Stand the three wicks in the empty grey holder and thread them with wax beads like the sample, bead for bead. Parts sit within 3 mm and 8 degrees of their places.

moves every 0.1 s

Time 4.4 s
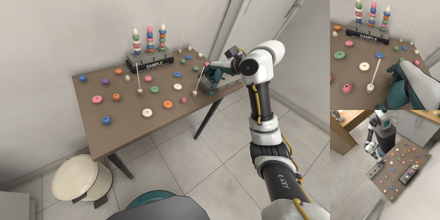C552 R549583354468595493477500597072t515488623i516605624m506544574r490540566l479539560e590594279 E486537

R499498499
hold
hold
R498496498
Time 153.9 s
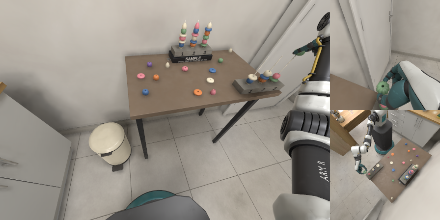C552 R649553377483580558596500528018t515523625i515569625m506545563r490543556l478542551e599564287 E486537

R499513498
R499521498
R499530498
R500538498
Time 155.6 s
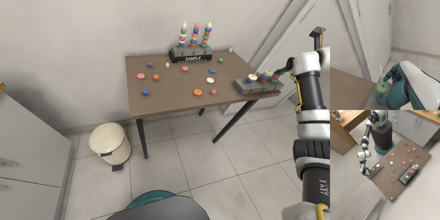C552 R649577377483580558596500528023t515520625i515573625m506545563r490543556l478542551e608575272 E486537

Rt500497500i500503500m500498507r500499504l500499503
Rm500499509r500498507l501498506
R499496498t500498500i500502500m500500506r500499504
R499489498m500501504r500501503l500500503
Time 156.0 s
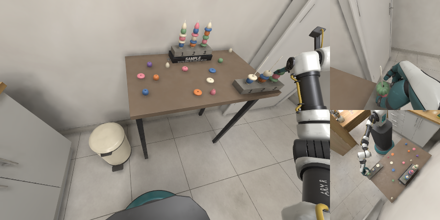C552 R649577377483580558596500528027t514517625i515576625m506543572r490541562l479539557e608575272 E486537

R499479499t500497500i500503500m500501502r500500502l500500502
R499467499m500500502l500500502
R499459500501500500500
R496455501r500499501
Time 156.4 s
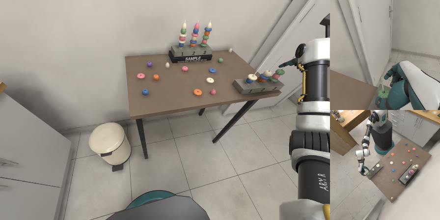C552 R649566377483580558596500528031t514515625i515579625m506543574r490541564l478539559e604572278 E486537

R492456503502501501500r500499501
R484463506r500499501
R477473508r500500501
R465483511499501499500
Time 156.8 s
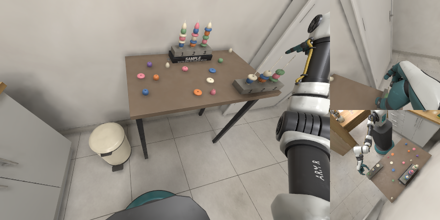C552 R644552380483578560596501527032t514514625i515579625m506543574r490540565l478539559e596566289 E486537

R455489513498502499500
R447496515498502499500
R444501514497501499500
R444506513497501499500
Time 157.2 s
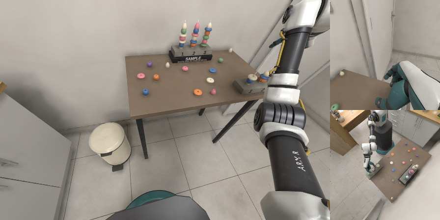C552 R625550386485580558597500525032t514514625i515579625m506543574r490540566l478539559e583568298 E486537

R444508512496502499500
R444511511496502499500
R444512510497502499500
R445515509497502499500
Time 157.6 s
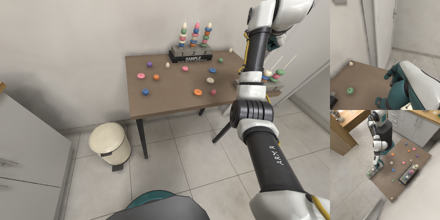C552 R603555391488583554597500523032t514514625i515579625m506543574r490540566l478539559e567572304 E486537

R445517508497502500500
R446519507497503500500
R446520505498503500500
R447522504498503499500
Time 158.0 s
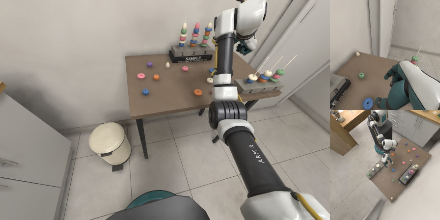C552 R585562394490585551598500519032t514514625i515579625m506543574r490540566l478539559e551576306 E486537

R447523503498503499500
R447524502498503500500
R448524501498503500500
R448524501498503500500
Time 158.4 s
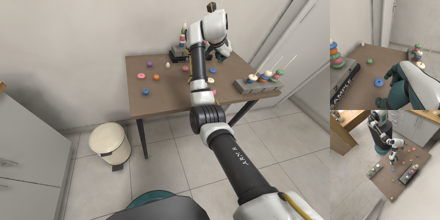C552 R564572395492587549599500515032t514514625i515579625m506543574r490540566l478539559e536580304 E486537

R449524501498503500500
R452522501499503500500
R458518500499503500500
R467513500499502500500
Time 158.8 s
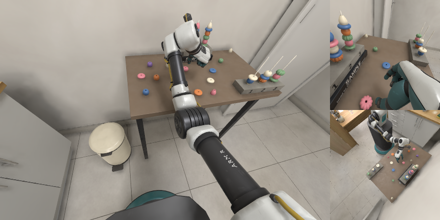C552 R543583396495588547599500510032t514514625i515579625m506543574r490540566l478539559e524581301 E486537

R477507500
R487504499
R493501499500500500500
R497500499
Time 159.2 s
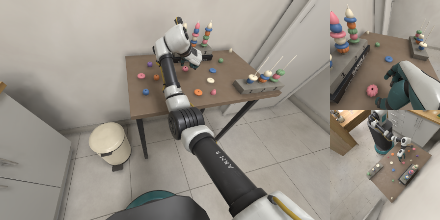C552 R537585397496588547600500509032t514514625i515579625m506543574r490540566l478539559e520581301 E486537

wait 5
R500498499
hold
R500498499
hold
hold
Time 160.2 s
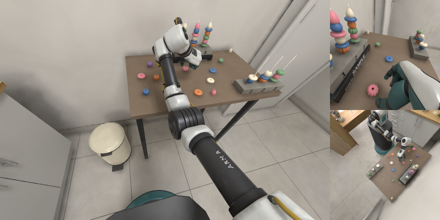C552 R537586397496588547600500509032t514514625i515579625m506543574r490540566l478539559e520581301 E486537

R499505505
R499513512
R499519516
R499519514
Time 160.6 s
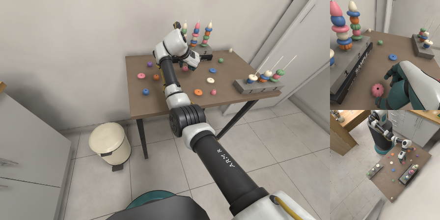C552 R537592402496588547600500509032t514514625i515579625m506543574r490540566l478539559e521578302 E486537

R498517509
R498513505t501501500
R499507502t501505499i501495500m500500499
R500502500t500503500i500497500m500501500
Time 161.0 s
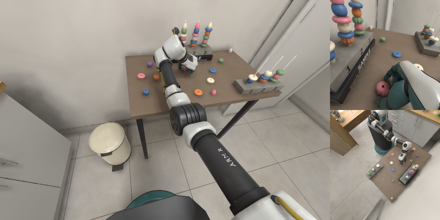C552 R537597405496588547600500509028t515517624i515577625m506543574r490540566l478539559e521577302 E486537

Rt500504500i500496500m500500499
R499499498t500499500i500501500m500500501
Rt500499500i500501500
Rt500499500i500501500
hold
Rt500505500i500495500
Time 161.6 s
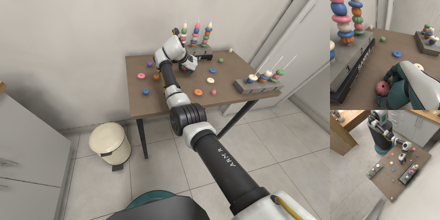C552 R536597405496588547600500509027t515517624i515576625m506543575r490540566l478539559e521578302 E486537

hold
Rt500505500
Rt500504500i500495500
Rt500504500
Rt500501500i500499500
Rt500505499i500496499m500500498r500500499
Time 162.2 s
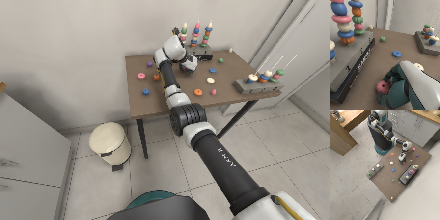C552 R536597404496588547600500509020t515522625i515571626m506543575r490540566l478539559e521578302 E486537

Rt501510498i501491498m500500497r500500497l500500497
Rt501511497i502489497m500500497l501500497
Rm500500497r500500497
R503494498t500512498i501488498m500500497r500500497l501501498
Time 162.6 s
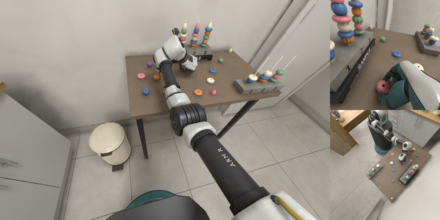C552 R536597404496588547600500509018t515524624i516570625m506544571r490540563l479539556e521578302 E486537

R509487497500499500500t501512498i501489498m500500497l501501498
R519480495500498500500m500500497r500500497l500500498
R530474493501496500500m500500497r500500497l500500498
R540471489501494500500
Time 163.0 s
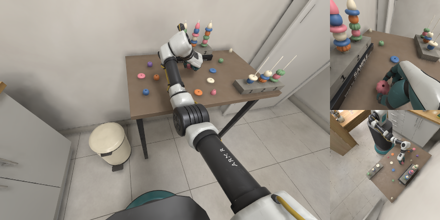C552 R543591403494588547599500512018t515524624i516570625m506544567r491540559l479540554e525579303 E486537

R545469487501492500500m500500497r499501498l500501498
R546468484502491500500
R545467483502491500500
R544466480502491500500m500501498r500501499l500501499
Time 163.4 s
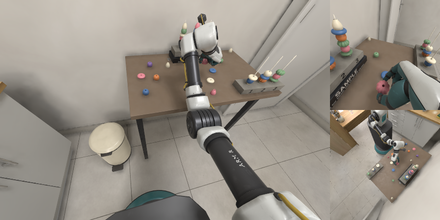C552 R561580398488587548597500523018t515524624i516570625m506544565r490541558l479541552e538584302 E486537

R543465479503491501500
R542466477503491501500
R541465476503491501500i501489498r500501499
R541465475502492501500
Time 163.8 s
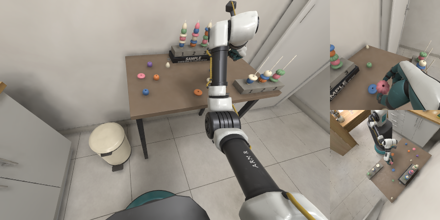C552 R577567389481585549594500535018t515524624i516570625m506545563r490542557l478542551e555585302 E486537

R541465475502492501500
R542466474501492501500
R542468473501493500500
R542471472500494500500
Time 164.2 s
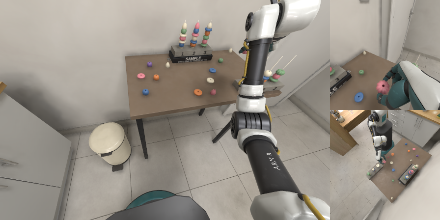C552 R594554379475584549589500545018t515524624i515570625m506545563r490542556l478542551e575579298 E486537

R542474472499494499500
R541480473498495499500
R537489474497497498500
R529497477496498498500
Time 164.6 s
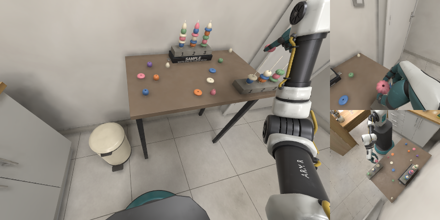C552 R609547369474585545586500551018t515524624i515570625m506545563r490542556l478542551e594573289 E486537

R520502483496498497500
R512504489497499498500
R506503493498500499500
R503500496
